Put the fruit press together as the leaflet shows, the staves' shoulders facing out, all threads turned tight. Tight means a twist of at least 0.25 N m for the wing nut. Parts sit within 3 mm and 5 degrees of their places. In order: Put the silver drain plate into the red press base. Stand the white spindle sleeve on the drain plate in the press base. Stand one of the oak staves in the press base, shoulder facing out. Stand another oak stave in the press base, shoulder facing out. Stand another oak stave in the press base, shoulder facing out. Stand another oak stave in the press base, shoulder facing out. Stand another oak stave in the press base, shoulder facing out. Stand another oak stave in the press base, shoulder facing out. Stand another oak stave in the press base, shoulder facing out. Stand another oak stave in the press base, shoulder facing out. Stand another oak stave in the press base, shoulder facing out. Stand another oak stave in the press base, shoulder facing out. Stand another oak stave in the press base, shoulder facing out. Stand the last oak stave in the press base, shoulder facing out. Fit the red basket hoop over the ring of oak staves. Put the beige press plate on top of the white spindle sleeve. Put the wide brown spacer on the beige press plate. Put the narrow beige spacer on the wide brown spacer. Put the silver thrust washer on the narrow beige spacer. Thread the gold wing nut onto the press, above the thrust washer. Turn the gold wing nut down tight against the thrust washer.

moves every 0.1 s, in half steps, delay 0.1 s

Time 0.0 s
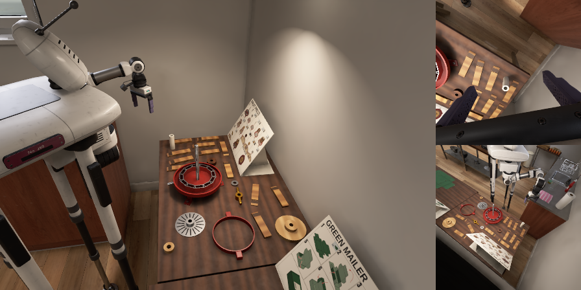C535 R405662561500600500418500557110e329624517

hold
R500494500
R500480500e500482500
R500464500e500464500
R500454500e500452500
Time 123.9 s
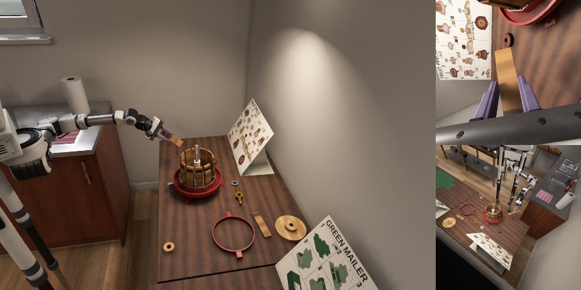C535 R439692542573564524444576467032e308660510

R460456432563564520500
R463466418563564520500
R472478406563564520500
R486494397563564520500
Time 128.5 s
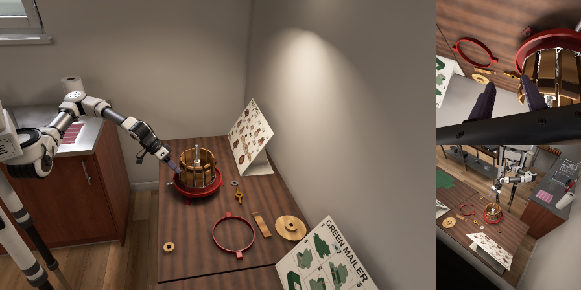C535 R463686464558581491454542578044e347633516

R579476413451466526500
R557482435465474521500
R536488459477482513500
R516492481489490506500
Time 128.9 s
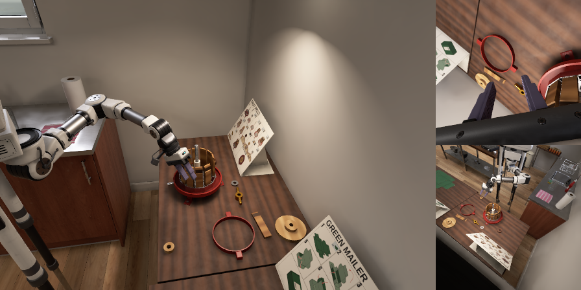C535 R477682448548585477432553551044e372634511

R506498493
R502500500500500500500
hold
hold
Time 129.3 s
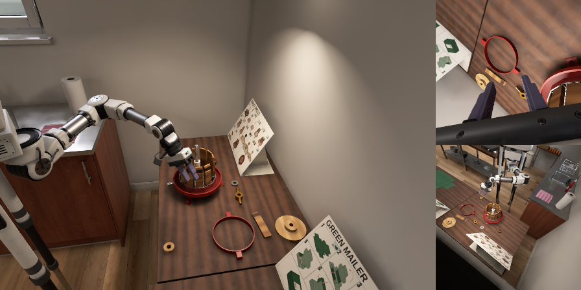C535 R479681447547585475429553547044e375634509

hold
B503500500
B511500500
B523500500
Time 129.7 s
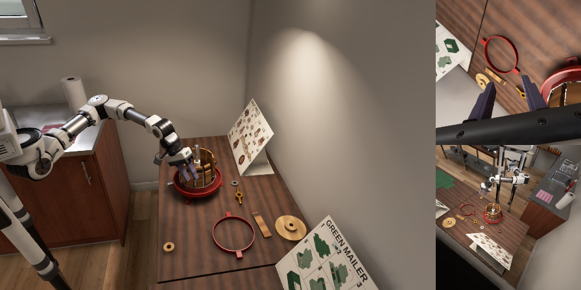C535 R479681447547585475430553547044e375634510

B534499500
B545499500
B553499500
B561499500
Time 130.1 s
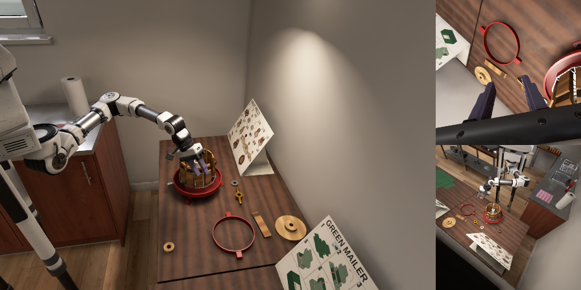C535 R491681456547585475430553547044e385634517

B566498500
B569498500
B570499499
B570499499
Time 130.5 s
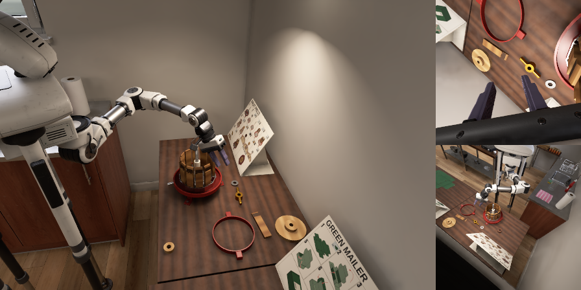C535 R513681472547585475429553547044e406634533

B568499500
B563499500
B556499500
B548499500
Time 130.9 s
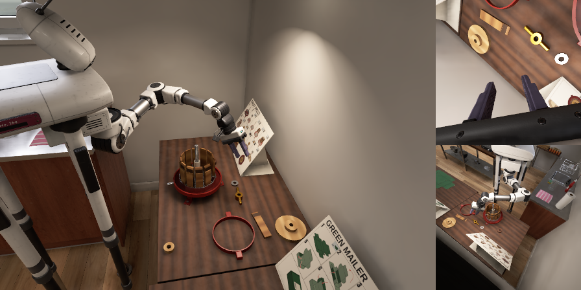C535 R535682489547585475429553547044e428634550

B539499500
B529499500
B517499500
hold
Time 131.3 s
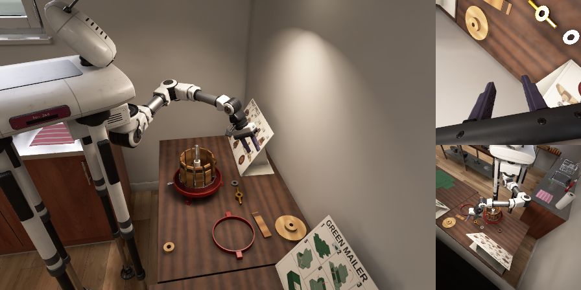C535 R547682498547585475429553547044e442634560

hold
hold
hold
hold
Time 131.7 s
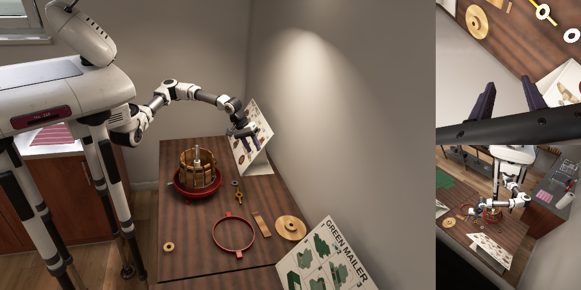C535 R547681498547585475430553547044e443634561

hold
hold
R503498484490494506500
R508498465481488514500
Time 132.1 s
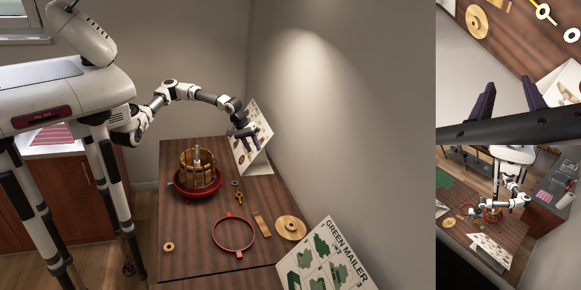C535 R547681498547585475429553547044e443634561

R515500432466476525500
R519502402455466537500
R519508377453460545500
R516520368457458548500
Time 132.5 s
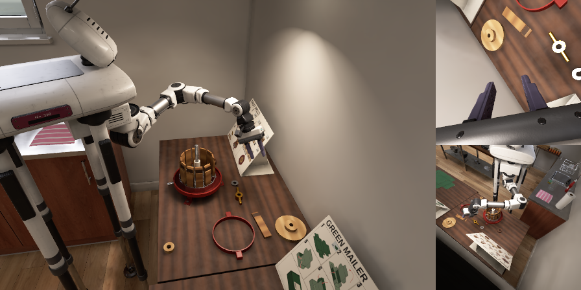C535 R550681482536585460413545518044e453637557

R510542371465458546500
R504564380473462541500
R500586396480468535500
R499600412486474528500
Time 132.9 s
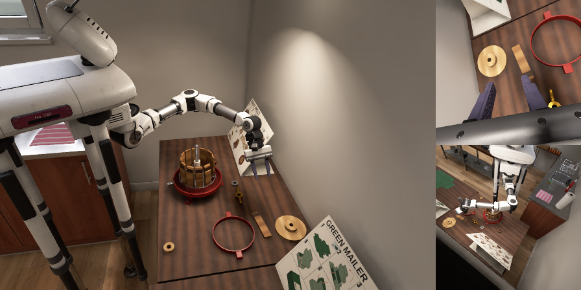C535 R552691456522583449403516484044e469641546

R500610426489480520500
R502612437493486513500
R502600453496492507500
R502584472499496504500
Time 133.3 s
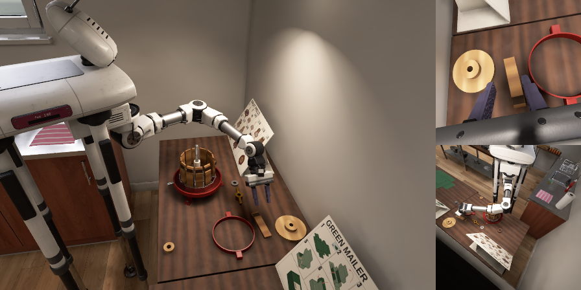C535 R553714442518582446404502471044e478651537

R503562488500498500500
R501544496
R500522500
hold
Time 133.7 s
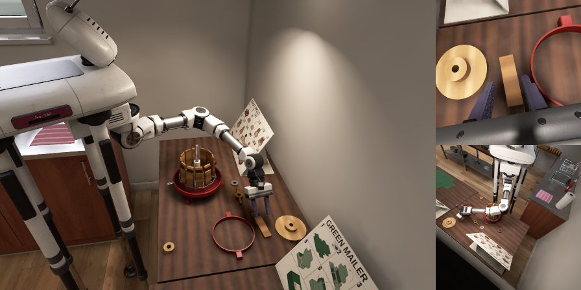C535 R553725439518582446405501470044e480658533

hold
hold
R502520502
R502540502
R500550502
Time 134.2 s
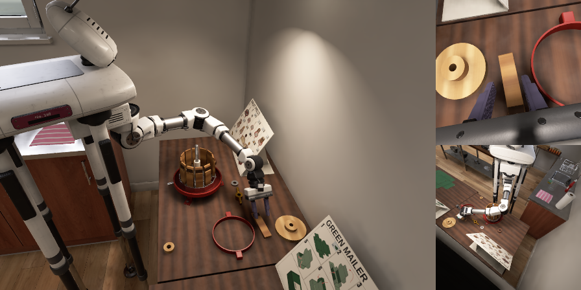C535 R553728439518582446405501470044e480660533

R500544500
R500530500
R500518500500500500460
R500508500500500500460
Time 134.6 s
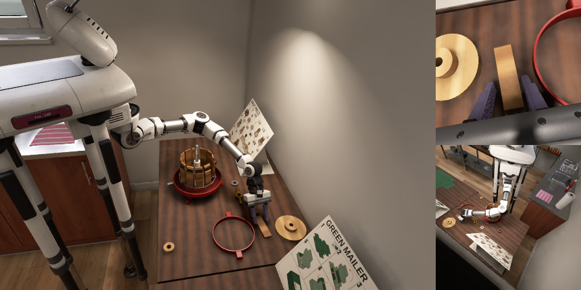C535 R553736439518582446405501470044e480665532

R500504500500500500460
hold
hold
R500500500500500500490
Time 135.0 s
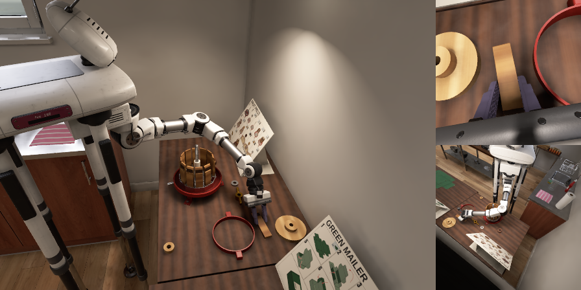C535 R553737439518582446405501470032e480665532

R500500500500500500490
R500500500500500500490
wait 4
R498476500
R498450500502500502500
R494428507508498510500
R486422517515498524500
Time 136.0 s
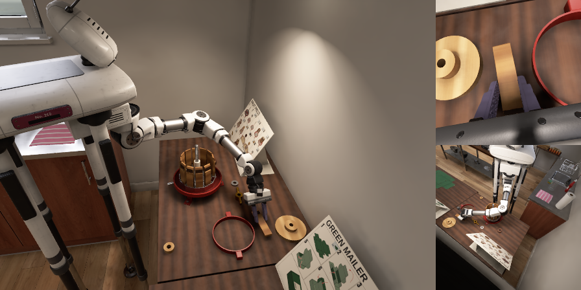C535 R553732439518582446405501470032e480662532

R466416544531492544500
R446410568548486562500
R434410588559480568500
R426416596563476567500
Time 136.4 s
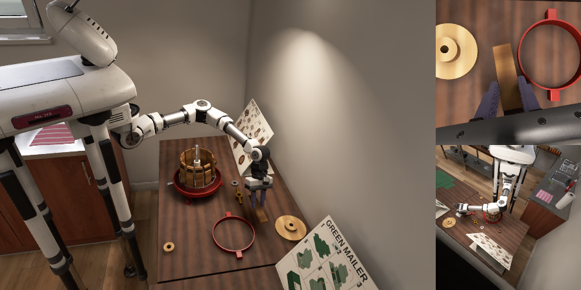C535 R546716448496593465409482462032e484645529

R422428602568470564500
R421436601571466559500
R419448601574464555500
R416458596575462549500
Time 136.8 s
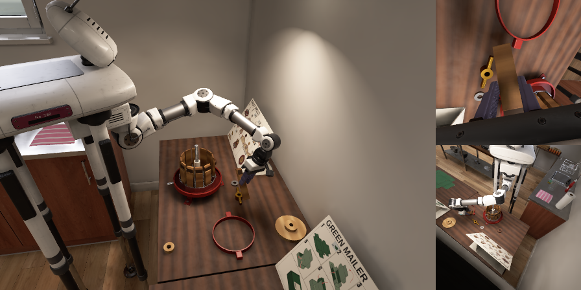C535 R531700467457590502432470433032e487628520

R416470584572462544500e502476482
R419480570566466537500e500482490
R430492550546476524500
R437502535524486513500
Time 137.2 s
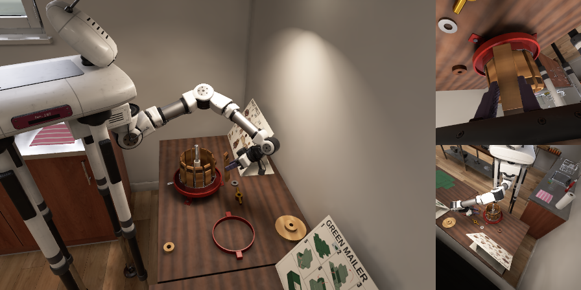C535 R514693484429565526460492409032e487623517

R441512526509494506500
R448516521
R464522513
R484526507
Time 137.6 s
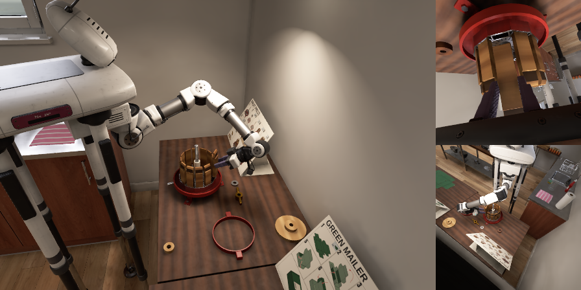C535 R502695490423557528465500406032e483621523

R496518501
R500508500
hold
hold
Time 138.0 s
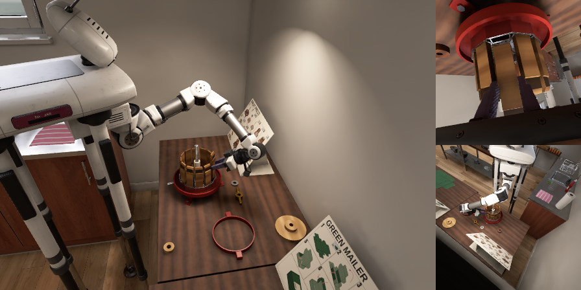C535 R500699491423557528465500406032e483622524

R500506500
R498514500
R498524500502498498500
R500532500
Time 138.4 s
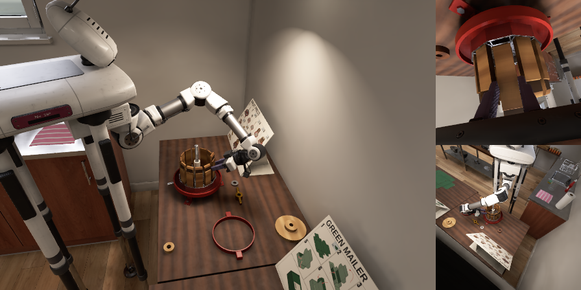C535 R499701491423557528466500406032e483623524

R500534500500500500500
R500534500
R500528500
R500522500
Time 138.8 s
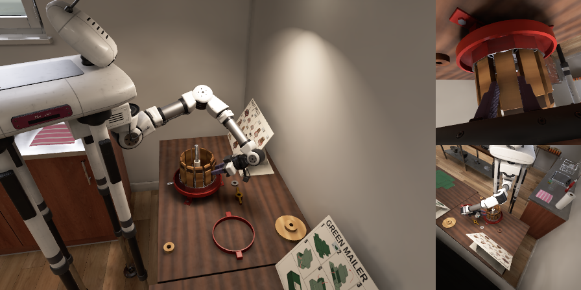C535 R499707491423557528466500406032e485627524

R500512500
hold
hold
R500502500500500500510
R500502500500500500504
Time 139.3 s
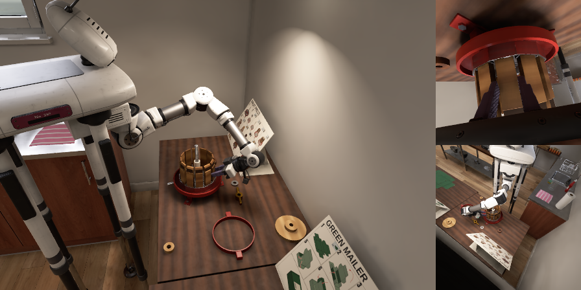C535 R499709491423557528466500406032e485629524

R509498498
R522492493
R531482488
R534476485
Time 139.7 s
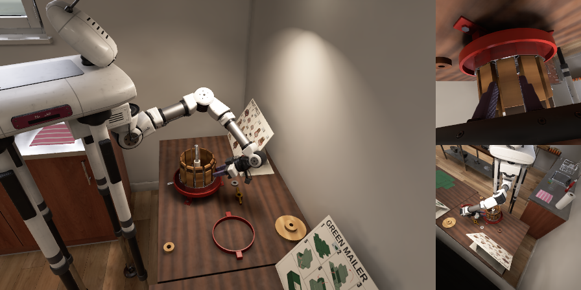C535 R502708490423557528466500406036e486630522

R534474487498502498500
R534474485495506495500
R535476473487516487500
R539480453473532476500e499468485
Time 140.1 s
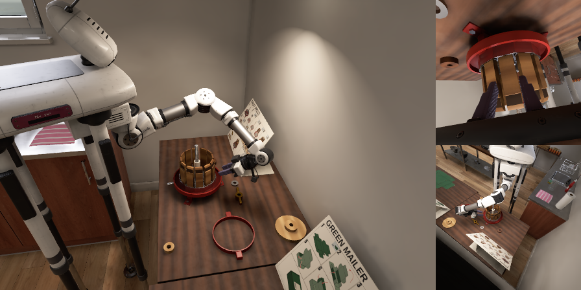C535 R509703487425560529463499407036e488629518

R537492432462546467520e494464490
R529510412455554462500
R519532402452560459500
R511550402450562458500
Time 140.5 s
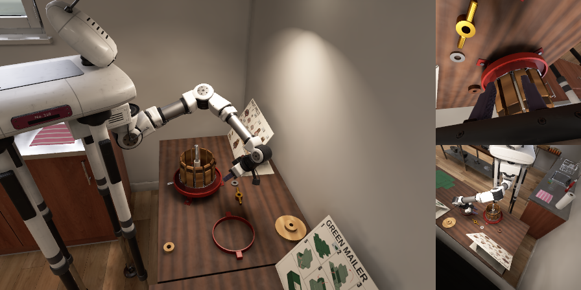C535 R516703472453583530433488426050e487623516

R506564407451562461500
R502574415453560461500
R501576431459554464500
R500570453467542472500
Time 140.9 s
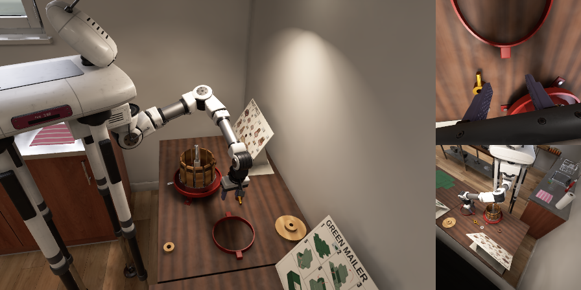C535 R518716453488599512406493466056e486626520

R499560475477528483500
R500548492490512492500
R500532498
R500516500
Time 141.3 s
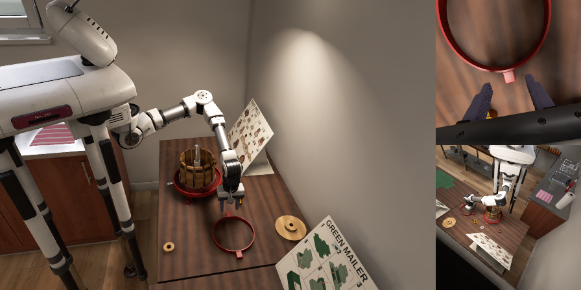C535 R518727449501600501401501483056e485634525

hold
hold
hold
hold
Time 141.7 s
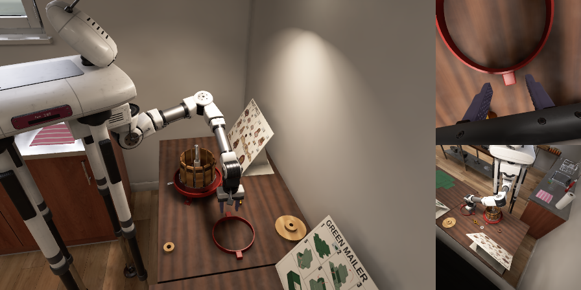C535 R518729449501600501401501483056e486635525

hold
hold
R500520500
R500540500
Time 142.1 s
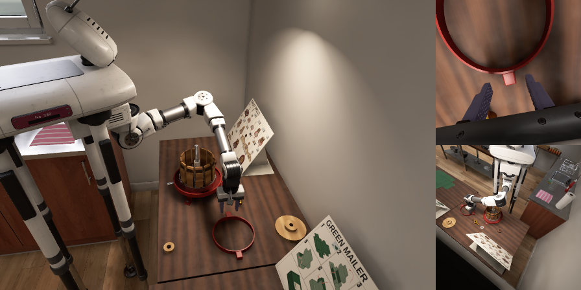C535 R518729449501600501401501483056e486635525

R498550500
R500544500
R500530500
R500518500500500500460
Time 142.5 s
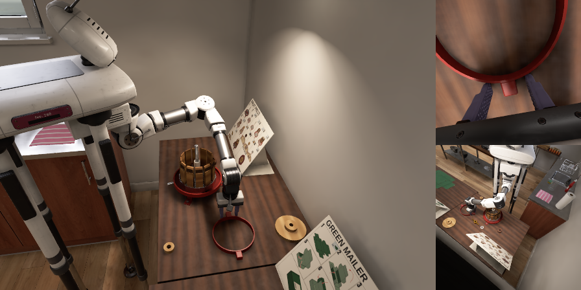C535 R518738449500600501401500483056e487640524

R500508500500500500460
R500504500500500500460
hold
R500500500500500500460
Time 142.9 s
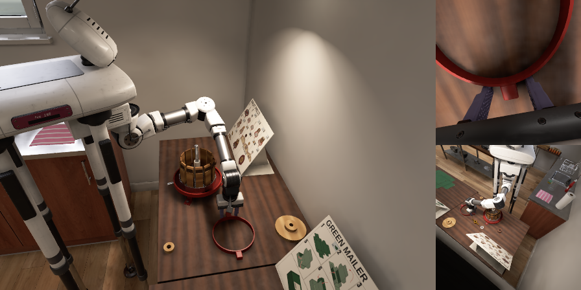C535 R518740449500600501401500483046e487641523

R500500500500500500461
hold
hold
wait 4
R500476500
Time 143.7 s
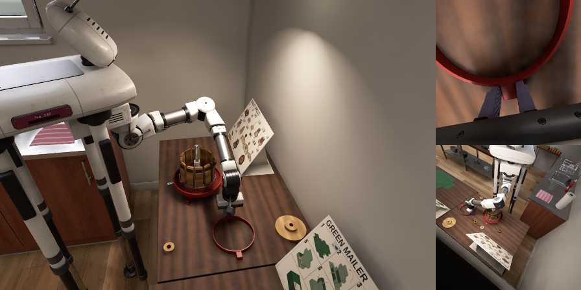C535 R518740449500600501401500483024e487642523

R500450500
R498426500
R493414505
R484396517
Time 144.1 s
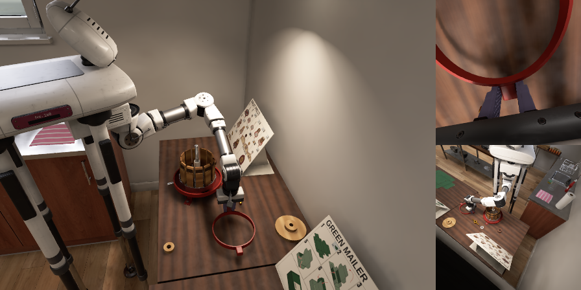C535 R517729449500600502401501483024e486636524

R471382529
R460378542
R452380549e430458567
R450384559e420474575
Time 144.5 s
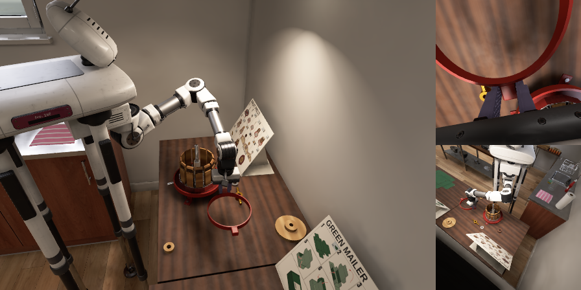C535 R511706456501600501401501483024e477622532

R449390567e417498578
R445396576e408496576
R443404582
R443412590498498500500
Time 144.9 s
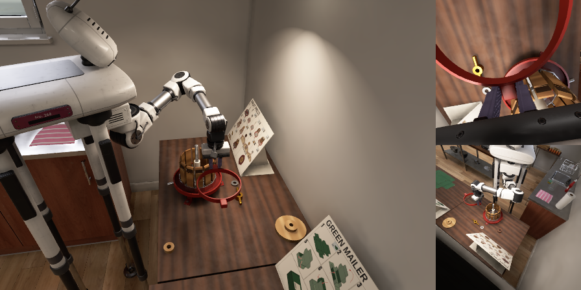C535 R500684469501600501401501483024e461619547

R444420598
R444432608
R444444615
R447460620e359520537
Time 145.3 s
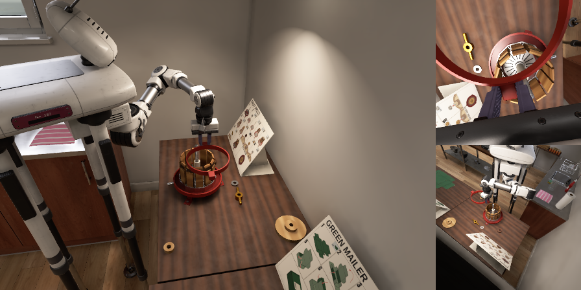C535 R488669490501600501401501483024e436617559

R450474624e361528527
R454494617e375540520
R461512604e390530507
R474534574e415510496
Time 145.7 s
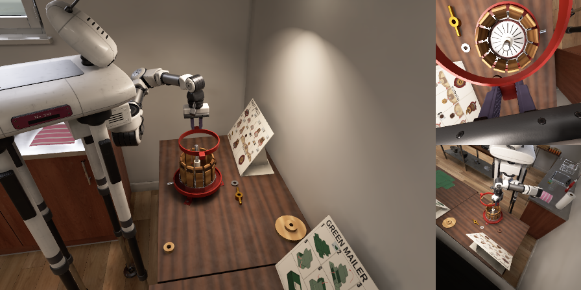C535 R478665514501600501402501483024e409622565

R484548544498500500500e446512496
R494556517e475522503
R499560506
R500560502
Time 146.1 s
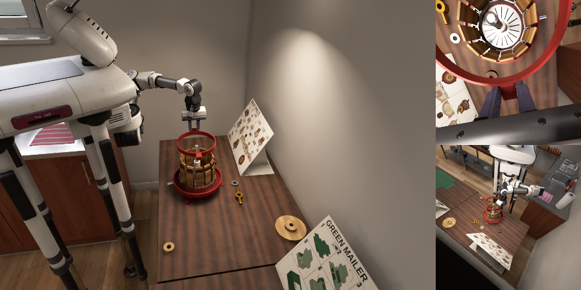C535 R475675522500600501402500483024e396625565

R500558500
R500550500
R500540498
R500520498
